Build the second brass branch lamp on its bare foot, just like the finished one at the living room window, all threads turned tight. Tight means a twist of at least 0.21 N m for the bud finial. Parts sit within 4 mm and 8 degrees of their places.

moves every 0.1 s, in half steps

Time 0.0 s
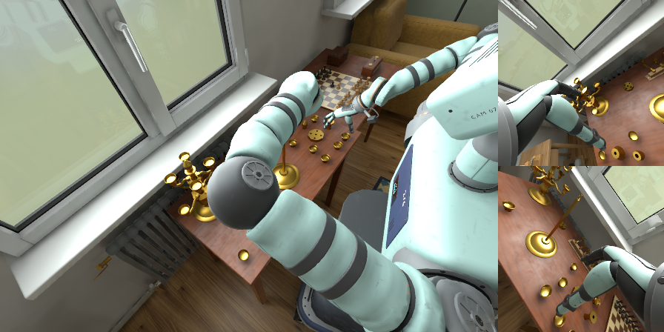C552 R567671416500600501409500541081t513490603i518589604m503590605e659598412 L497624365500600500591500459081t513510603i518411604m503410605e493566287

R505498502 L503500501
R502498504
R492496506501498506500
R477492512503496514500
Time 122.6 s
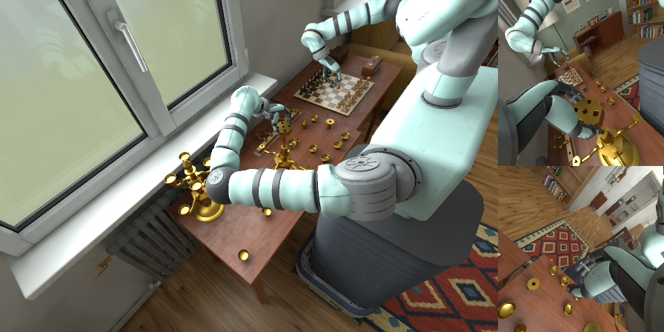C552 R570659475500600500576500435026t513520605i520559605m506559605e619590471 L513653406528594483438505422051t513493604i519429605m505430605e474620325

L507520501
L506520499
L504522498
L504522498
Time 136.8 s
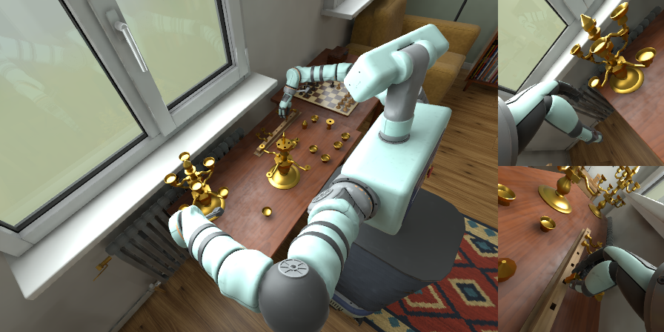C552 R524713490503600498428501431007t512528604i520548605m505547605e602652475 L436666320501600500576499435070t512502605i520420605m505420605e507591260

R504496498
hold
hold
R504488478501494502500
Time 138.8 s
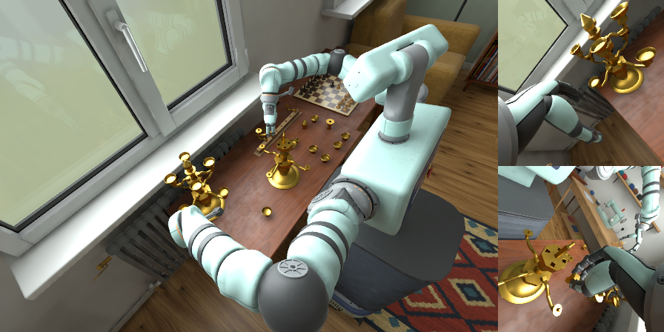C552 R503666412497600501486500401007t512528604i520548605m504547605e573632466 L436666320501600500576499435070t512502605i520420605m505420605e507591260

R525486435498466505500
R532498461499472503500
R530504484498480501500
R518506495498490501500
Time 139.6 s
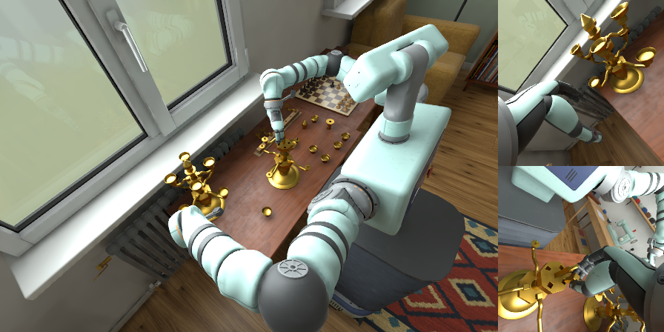C552 R508666405495600499505499400007t512527604i520547605m507546605e570632464 L436666320501600500576499435070t512502605i520420605m505420605e507591260

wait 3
R506500499
hold
hold
R504498500
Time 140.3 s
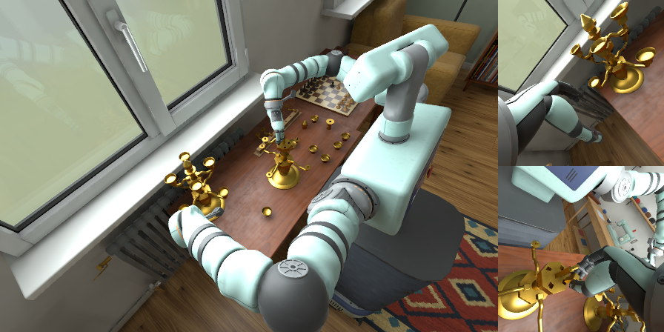C552 R508666405495600499505499400007t512527604i520547605m507546605e570632465 L436666320501600500576499435070t512502605i520420605m505420605e507591260

R504498500501502502500
R505500502500508504500
R505504502499514507500
R507508501498512505500
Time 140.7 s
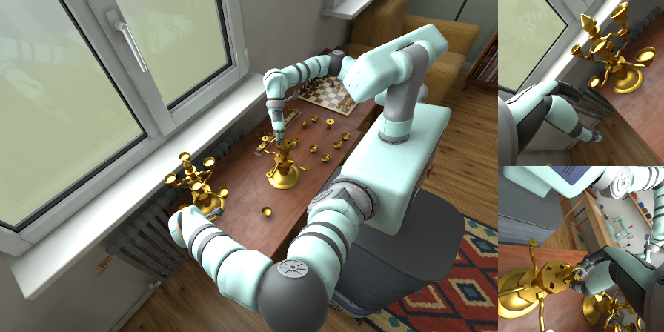C552 R508667405492600499498499400007t512527604i520547605m507546605e572633466 L436666320501600500576499435070t512502605i520420605m505420605e507591260

R506512499500506504500
R504516500
R504520500500502500500 L504498498
R504522500
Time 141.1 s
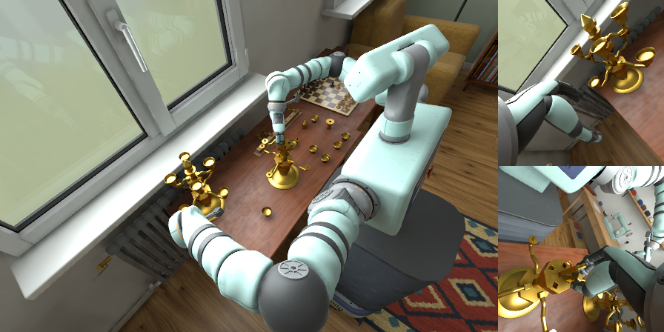C552 R508670405491600500495499400002t510530603i520547605m506543604e574635467 L436666320501600500576499435070t512502605i520420605m505420605e507591260

R504518500
R504508500t506515495i497490496
R504502500m499495498
Rt506512496i498490496
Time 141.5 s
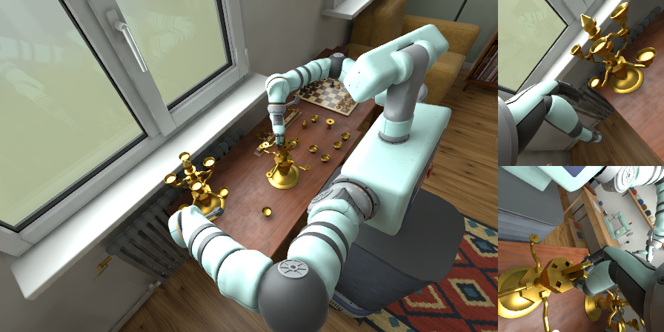C552 R508671405491600500496499400000t510533602i519546604m506540602e574636467 L436666320501600500576499435070t512502605i520420605m505420605e507591260

Rt506513496
Rt506514495m499494497
hold
hold
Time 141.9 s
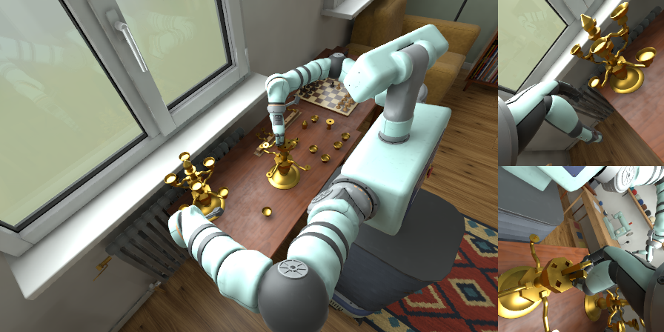C552 R508671405491600500495499400000t510533603i520545604m506540603e574636467 L436666320501600500576499435070t512502605i520420605m505420605e507591260

R504490500i497489496
R504476500
R504472500
R504476500t506515494
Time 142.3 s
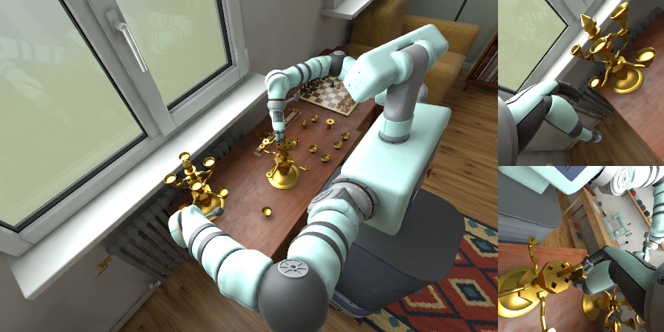C552 R508667405491600500495499400000t510533603i519545605m506540603e574634467 L436666320501600500576499435070t512502605i520420605m505420605e507591260

R504486500
R504494500
hold
hold
hold
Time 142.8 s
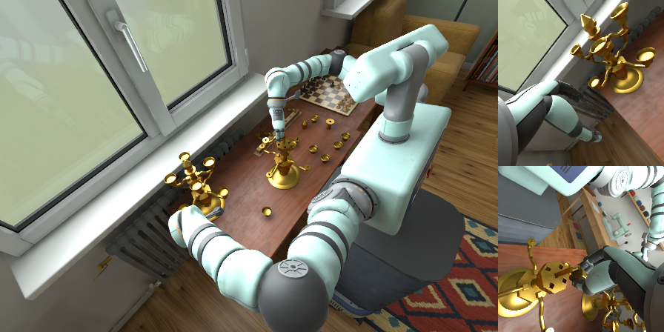C552 R508666405491600500495499400000t510533603i519545605m506540603e574633467 L436666320501600500576499435070t512502605i520420605m505420605e507591260

R486498507t507515495i498488495m498495498
R468500521498500501500
R464514548496502500500
R470532574495502498500
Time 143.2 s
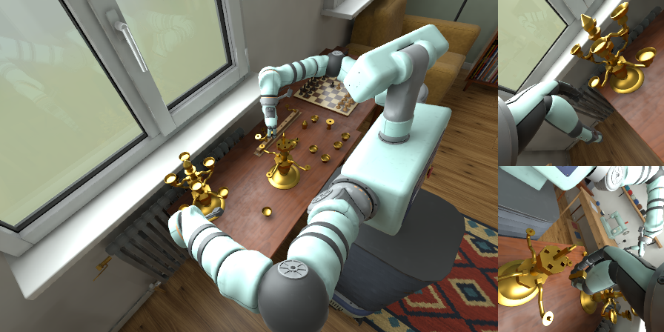C552 R501668413492600497495497400000t511532604i521545605m504540603e572633465 L436666320501600500576499435070t512502605i520420605m505420605e507591260

R493550587t507516493i496488494
R518566587498500501500
R534578579498500501500
R540586569497500499500
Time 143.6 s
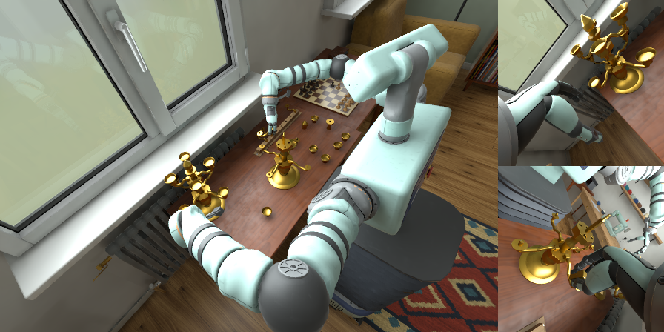C552 R505684431492600495495494400000t511532603i522544605m504539603e579639469 L436666320501600500576499435070t512502605i520420605m505420605e507591260

R539592559
R538596552499502498500
R535598543
R533596533498500501500t507517493i495487494
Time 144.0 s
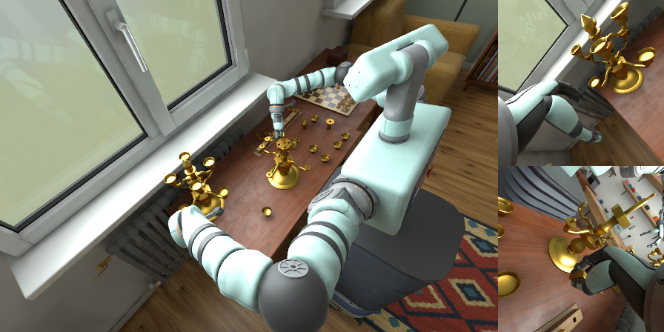C552 R512705442493600493494493400000t511532603i521544605m504539603e587649471 L436666320501600500576499435070t512502605i520420605m505420605e507591260

R527586522498500501500
R521572514
R513550507
R508532503500500500500
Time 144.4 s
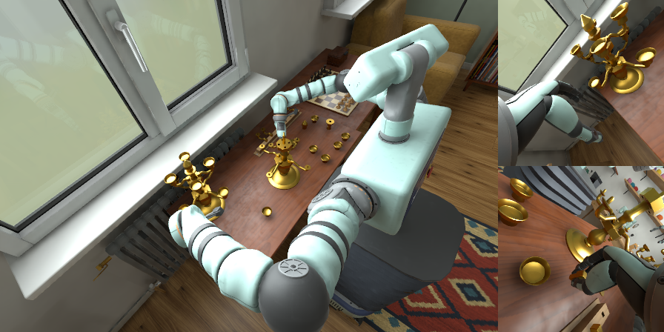C552 R515719445493599492494492400000t511532603i519546605m504539603e588657470 L436666320501600500576499435070t512502605i520420605m505420605e507591260

R507516501
hold
hold
hold
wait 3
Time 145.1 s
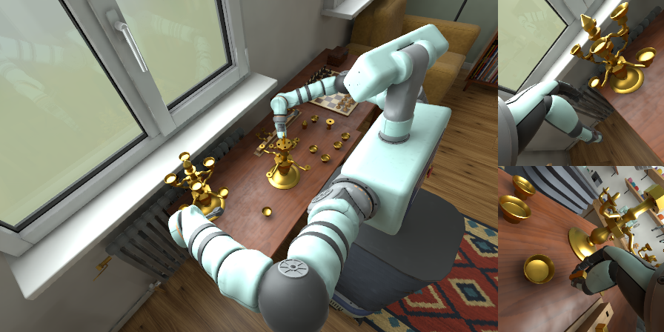C552 R515721445494599492494492400000t511532603i519546605m504539603e588658470 L436666320501600500576499435070t512502605i520420605m505420605e507591260

R503498496
hold
hold
hold
R504510500m501497498
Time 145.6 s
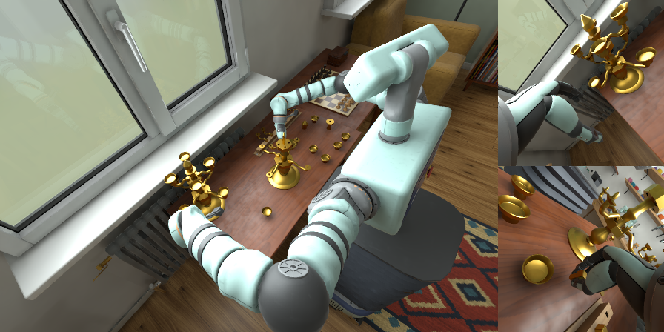C552 R515720445494599492494492400000t511532603i519546605m504539603e588658470 L436666320501600500576499435070t512502605i520420605m505420605e507591260

R506522499
R505526497
R504520498
R504510498t506516494m500498499
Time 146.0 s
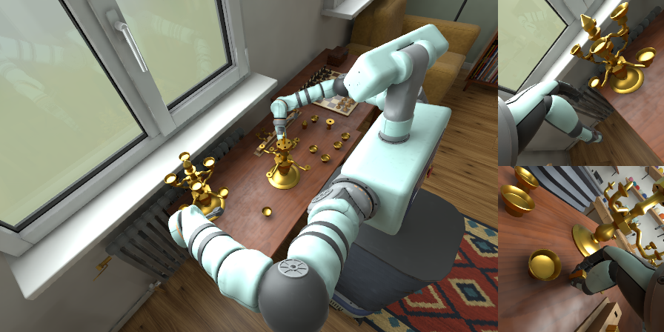C552 R515726445494599492494492401000t512532603i519546605m505540603e587660468 L436666320501600500576499435070t512502605i520420605m505420605e507591260

R504504500
hold
Rt506515494m499494496
hold
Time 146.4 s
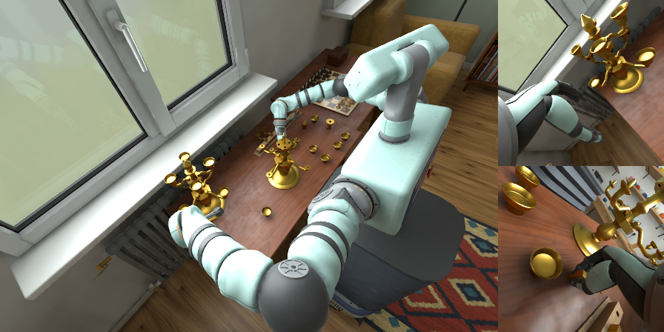C552 R515726445494599492494492401000t512532603i519546605m506540603e587661468 L436666320501600500576499435070t512502605i520420605m505420605e507591260

hold
Rt503508497i499493497m499498499
Rt499500500i499500500m500500501
Rt500499500i500501500m500501500
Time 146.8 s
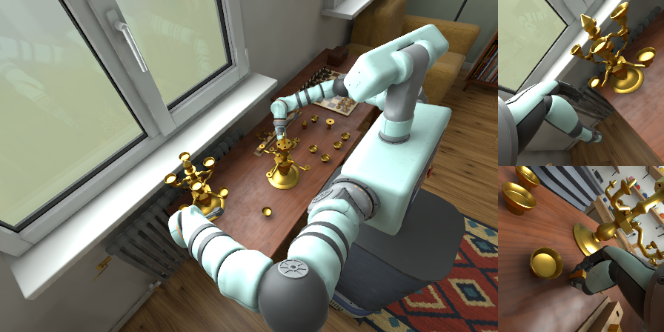C552 R515726445494599492494492400000t512531604i520546605m506540604e587661468 L436666320501600500576499435070t512502605i520420605m505420605e507591260

Rt500499500i500502500m500502500
R504498498t500499500i500502500m500503500
Rt500498500i500503500m500503500
Rt501491500i500508500m501512500
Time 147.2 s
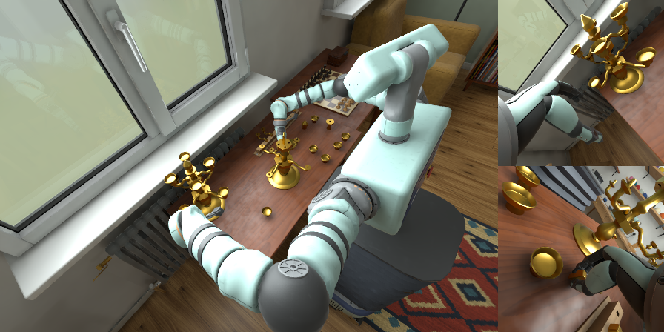C552 R515726445494599492494492400004t512529604i519549605m506543604e587661468 L436666320501600500576499435070t512502605i520420605m505420605e507591260

Rt501490500i500509500m500515501
Rt501493501
Rm499507501
hold
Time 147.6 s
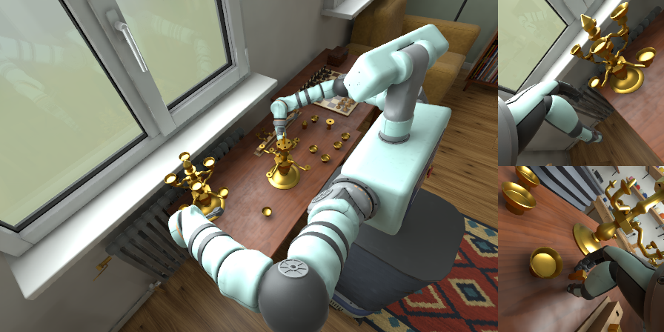C552 R515726445493599492494492400024t513520605i519558605m506557605e587661468 L436666320501600500576499435070t512502605i520420605m505420605e507591260

Ri501501500
hold
R505498497
R505490497
R504476500
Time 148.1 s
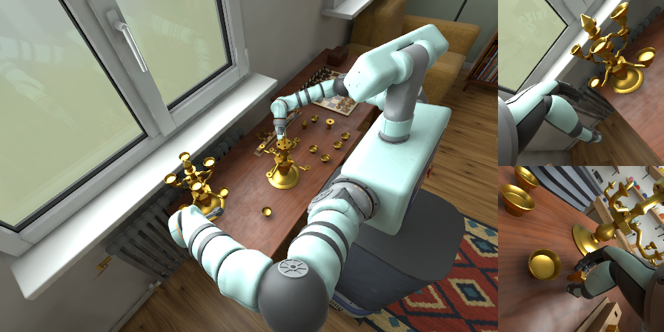C552 R515725445494599492494492400026t513520605i520559605m506558605e588660469 L436666320501600500576499435070t512502605i520420605m505420605e507591260

R504470500
R504472498
R504480498
hold
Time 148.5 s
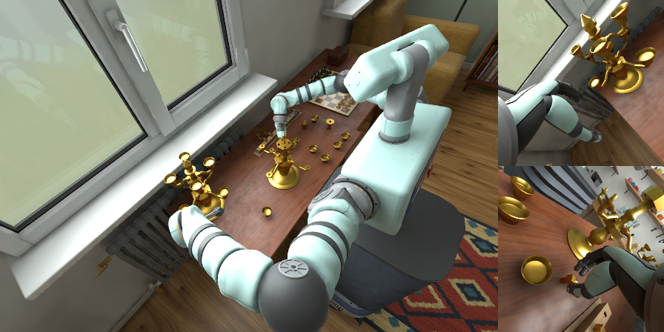C552 R515719445493599492494492400026t513520605i520559605m506558605e588657470 L436666320501600500576499435070t512502605i520420605m505420605e507591260

hold
hold
R504498498
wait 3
R504494498504494494500
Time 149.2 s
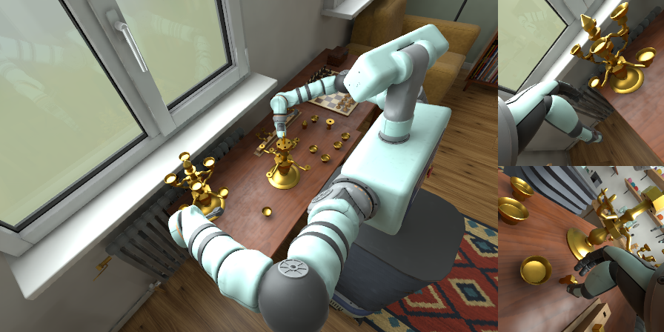C552 R515719445493599492494492400026t513520605i520559605m506558605e588657470 L436666320501600500576499435070t512502605i520420605m505420605e507591260

R500488496506486486500
R497486495510482479500
R496486493511480478500
R497486495509484482500
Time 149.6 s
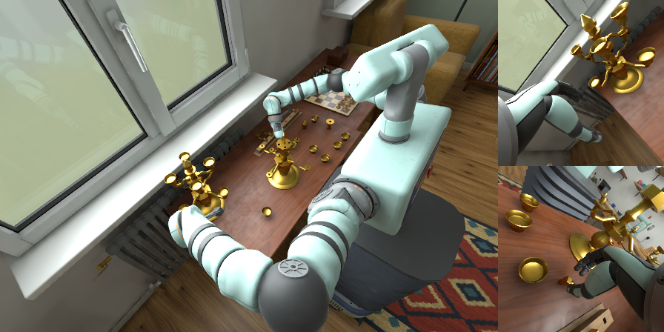C552 R514717444508600498506498400026t513520605i520559605m506558605e578652467 L436666320501600500576499435070t512502605i520420605m505420605e507591260

R501490497507490487500
R504494498504494494500
hold
R505498497
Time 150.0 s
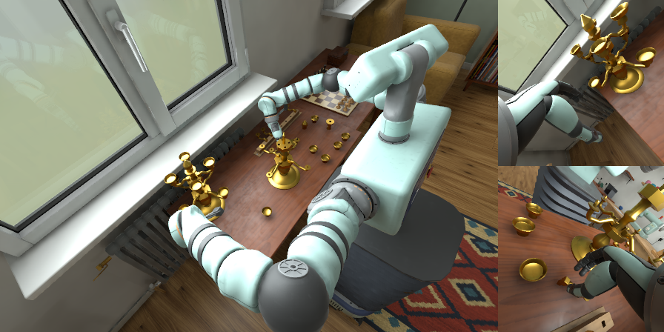C552 R513715444514599502511500401026t513520605i520559605m506558605e573650465 L436666320501600500576499435070t512502605i520420605m505420605e507591260

hold
hold
hold
R510514497
R512528498
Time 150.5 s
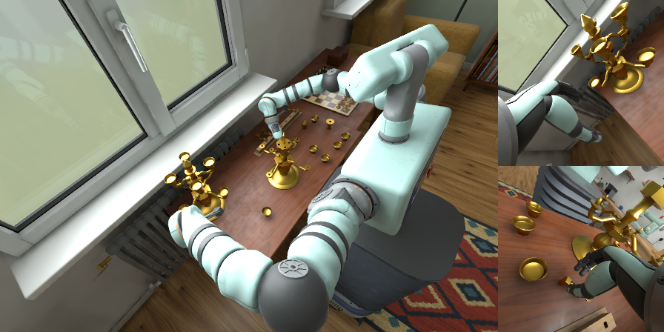C552 R514717444514599502511500401026t513520605i520559605m506558605e574650464 L436666320501600500576499435070t512502605i520420605m505420605e507591260

R512532501
R511528499503500501500
R508514498
R506504499500500500500
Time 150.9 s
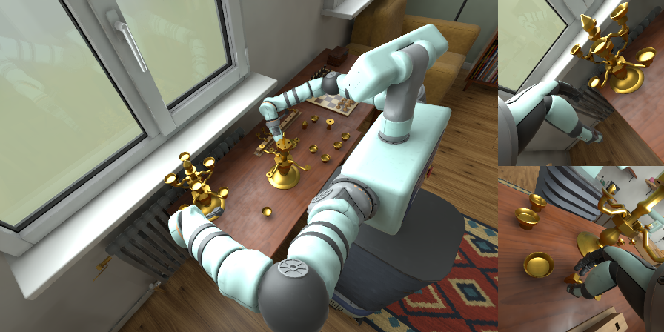C552 R515722444514599503511501401026t513520605i520559605m506558605e574653464 L436666320501600500576499435070t512502605i520420605m505420605e507591260

R506500499
hold
Rt500504500i500497500m500498501
Rt500506500i500494500m500496501
Rt500506500m500495500
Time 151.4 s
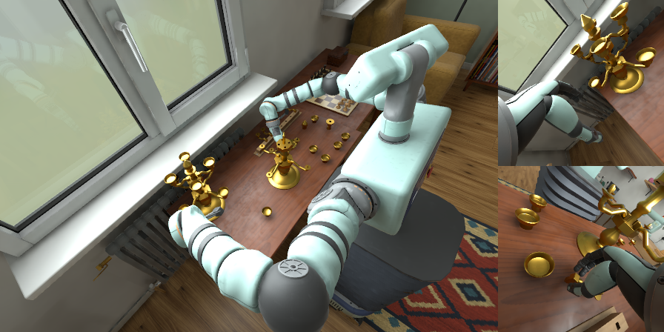C552 R515722444514599502511501401021t513523605i520556606m506557606e574653464 L436666320501600500576499435070t512502605i520420605m505420605e507591260

Rt500506500i500494500m500494500
Rt500506500i500494500m500494500
Rt500506500i500494500m500495500
Rt500501500i499499500m500494500
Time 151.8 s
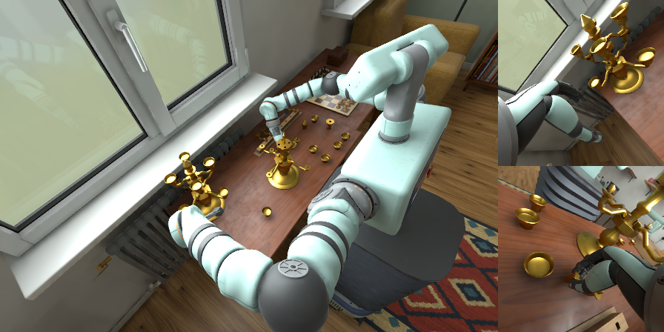C552 R515722444514599502511501401010t513528605i521550606m506550606e574653464 L436666320501600500576499435070t512502605i520420605m505420605e507591260

Rt501509497i499496498m500496498
Rt502517493i498493497m499494496
Rt503523490i498490496m499492495
Rt502521491m499491495
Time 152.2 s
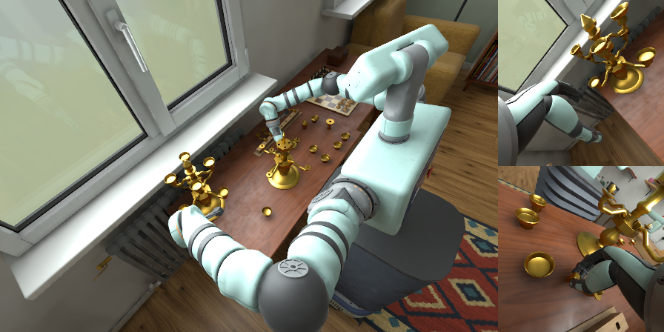C552 R515722444514599502511501401007t513530604i520550605m505550605e574653464 L436666320501600500576499435070t512502605i520420605m505420605e507591260

Ri498489496
R505496497m499490495
R505486497
R506474499
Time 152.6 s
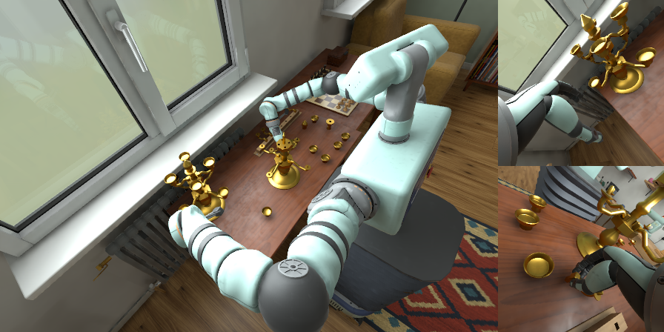C552 R515721444514599502511501401007t513530604i520550605m505549605e574653464 L436666320501600500576499435070t512502605i520420605m505420605e507591260

R506470499
R505472497
R505484497
hold
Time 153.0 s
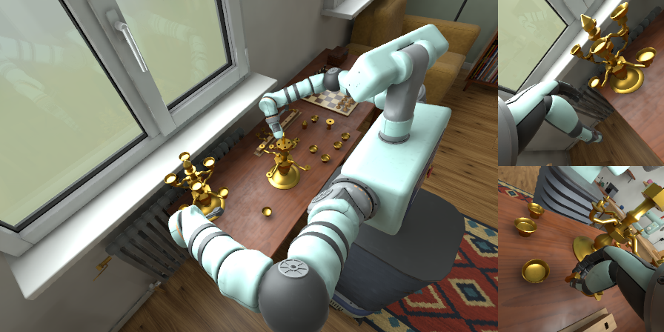C552 R515716444514599503511501401007t513530604i520550605m505549605e575650465 L436666320501600500576499435070t512502605i520420605m505420605e507591260

R504498500
hold
R507496496
R510480493
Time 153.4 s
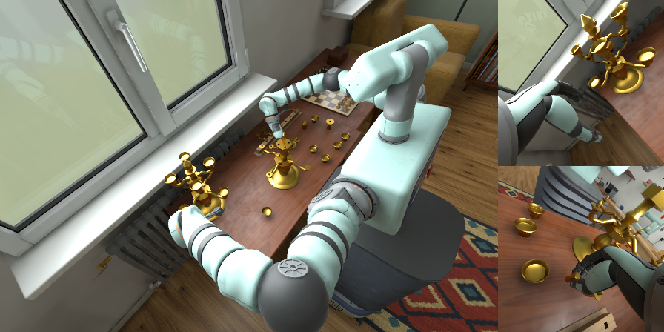C552 R515716444514599502511501401007t513530604i520550605m505549605e575650465 L436666320501600500576499435070t512502605i520420605m505420605e507591260

R513458491499500503500
R514430484498502505500
R511410474497502508500
R504398464496502509500
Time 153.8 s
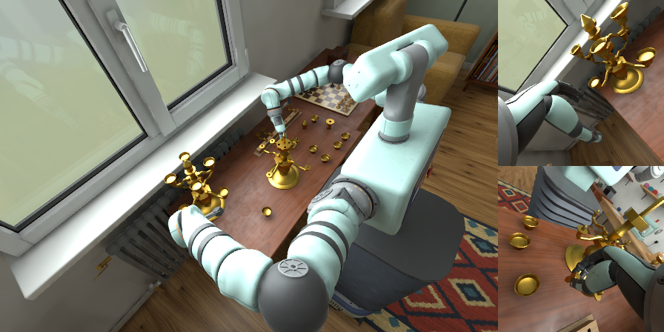C552 R516702441510600502510501401007t513530604i520550605m505549605e580643469 L436666320501600500576499435070t512502605i520420605m505420605e507591260

R494394458495502507500
R482398451495502507500
R469406444496502509500
R460416435496502509500
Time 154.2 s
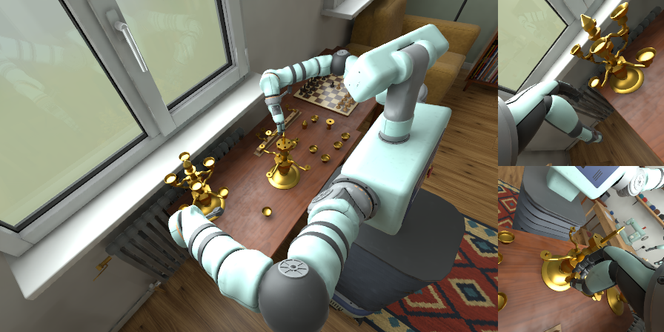C552 R511680431503600499509499400007t513530604i520550605m505549605e578634469 L436666320501600500576499435070t512502605i520420605m505420605e507591260

R456424428496502509500e437486461
R459438420494502510500
R472454415495502512500
R505476427497502511500
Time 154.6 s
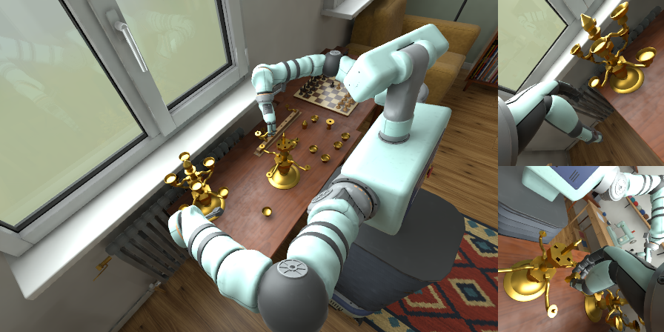C552 R501666413496600497508497400007t513530604i520550605m505549605e568631463 L436666320501600500576499435070t512502605i520420605m505420605e507591260

R536494448496502509500
R543504471496500506500
R536506486497500504500
R521504493
